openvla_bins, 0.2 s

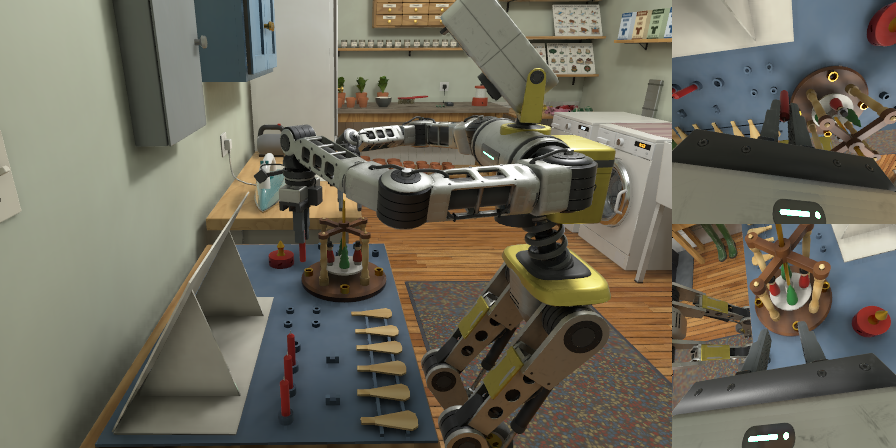R 39 -49 1257, 1 91 -41, -100 1 -1, 39. L -75 26 1014, 1 94 35, 35 -33 88, 13. Base. Camera 562, 0 -94 -35

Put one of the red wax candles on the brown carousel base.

128 128 128 128 128 128 90 129 129 166 129 102 118 1 128 128 128
